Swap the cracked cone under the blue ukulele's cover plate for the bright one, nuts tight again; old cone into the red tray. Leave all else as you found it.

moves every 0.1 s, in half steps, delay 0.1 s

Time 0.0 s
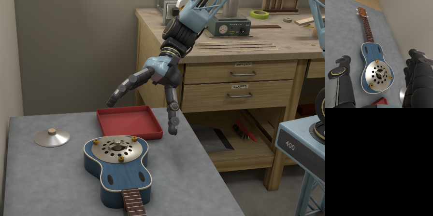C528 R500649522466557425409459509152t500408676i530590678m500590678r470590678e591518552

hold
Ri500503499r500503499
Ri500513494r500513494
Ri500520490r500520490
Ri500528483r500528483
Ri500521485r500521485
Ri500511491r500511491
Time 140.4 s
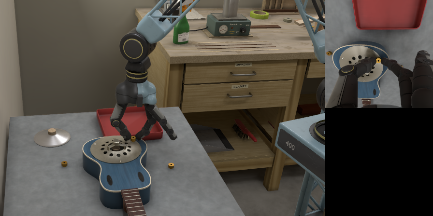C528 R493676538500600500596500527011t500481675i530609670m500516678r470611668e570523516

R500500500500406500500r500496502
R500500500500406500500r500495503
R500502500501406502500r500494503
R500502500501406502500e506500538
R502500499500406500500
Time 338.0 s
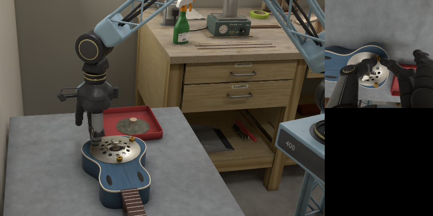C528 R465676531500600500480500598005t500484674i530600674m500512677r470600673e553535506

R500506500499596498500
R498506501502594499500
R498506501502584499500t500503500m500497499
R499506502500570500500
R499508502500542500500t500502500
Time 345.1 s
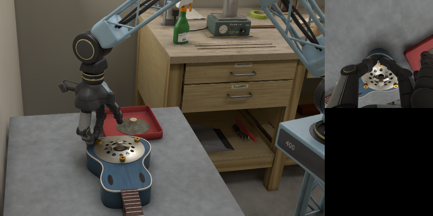C528 R464676531500600500543500590006t500484676i530616664m500513677r470616664e551538497

Rr500505496
Rm500504502r500502498
hold
R500500500m500501500
hold
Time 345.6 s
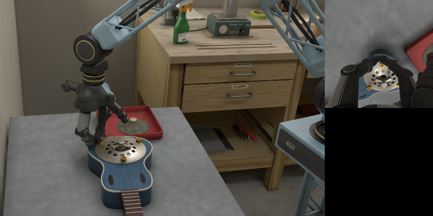C528 R464676531500600500547500588010t500483676i530624657m500517680r470624657e551538496

Rm500499499
R500498500t500496500m500503499
R500496500t500493500m500507499
R500494500t500491500m500510499
R500492500m500505500
R500490500t500496500m500501500
R500488500
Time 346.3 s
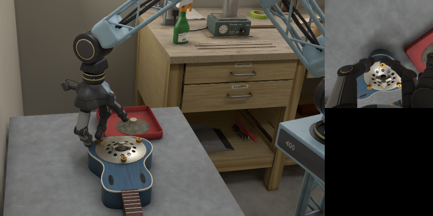C528 R464675531500600500547500588026t500476676i530624657m500525678r470624657e552538496

R500486500500490500500
R500482500500478500500m500499500
R502484501500452500500
R504490501500422500500
R504496501501406502500
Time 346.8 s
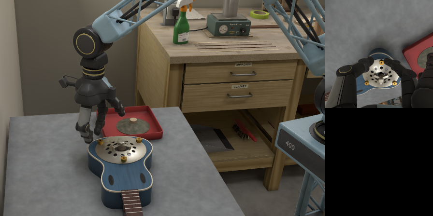C528 R464671531500600500531500595026t500474676i530624657m500524678r470624657e554536499

R504496501501402502500
R506496500501402502500
R506498500502400499500
R504498501502400499500
R502496499500402500500
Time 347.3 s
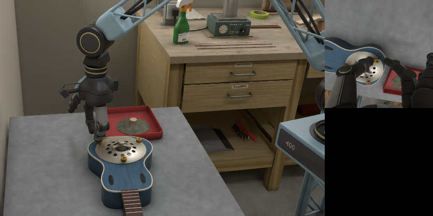C528 R466671532500600500447500585026t500474676i530624657m500524678r470624657e556532509

R504496501500402500500
R505496503500402500500
R504496501500402500500
R504496501500402500500
R504498501500402500500
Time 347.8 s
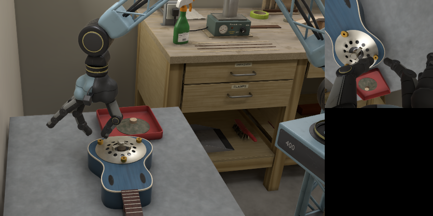C528 R466670532500600500401500512026t500474676i530624657m500524678r470624657e558531519

R504498501500402500500
R504496501500402500500
R504496501500402500500
R504496501501402502500
R504498501501402502500
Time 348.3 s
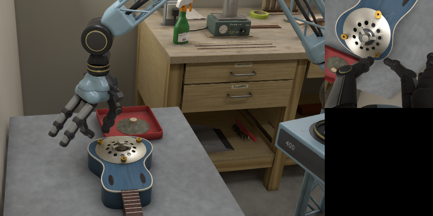C528 R468669532500600500428500430026t500474676i530624657m500524678r470624657e560530529

R504498501500402500500
R504498501500408500500
R502498501500418500500
R504498499500440500500
R502498499500460500500
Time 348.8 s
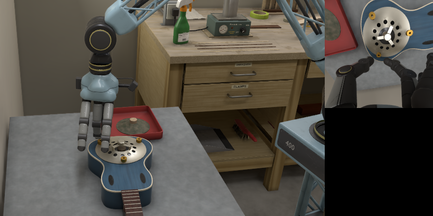C528 R469669532500600500504500400026t500474676i530624657m500524678r470624657e562530538

R502500499500480500500
hold
hold
hold
R500504500t500503500m500497500
R500508500t500503499i500498502m500495499r500498502
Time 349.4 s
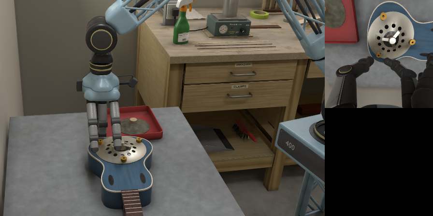C528 R469669532500600500523500403026t500474676i530624657m500524678r470624657e562531540

R502518501t500501500i500501500m500499500r500501500
R503526503t500502499i500500501m500497499r500500501
R502528501t500501500i500501500m500501500r500500499
R500524500
R500516500r500501499
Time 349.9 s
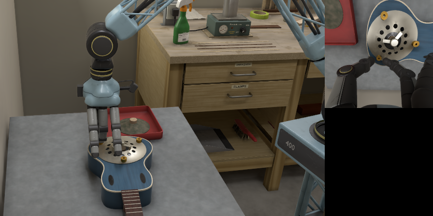C528 R469674532500600500523500403020t500477675i530625657m500520678r470624658e560532540

R500510500m500499500
Rt500504500m500496500
hold
Rt500504500m500496500
Rt500504500m500496500
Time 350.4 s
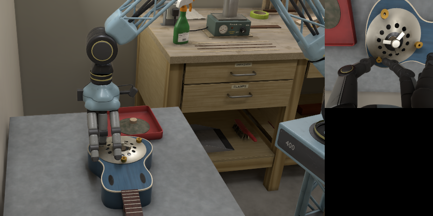C528 R469676532500600500523500403015t500479675i530625657m500518678r470625657e558533541

Rt500502500i500499501m500497499r500499501
Rt500503499i500493506m500494498r500493506
hold
Rt500504499i500492506m500493498r500492506
Ri500492506r500492506
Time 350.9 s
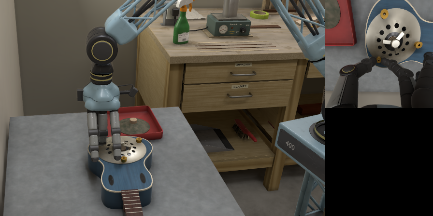C528 R469676532500600500523500403010t500482675i530619662m500516678r470619662e559533541

R501500502500504500500i500492506r500492506
R501502502500522500500i500492505r500492505
R500502500500546500500i500492505m500493498r500492505
R500502500499570498500t500503499i500493504r500492505
R500504500499586498500i500492504r500492504
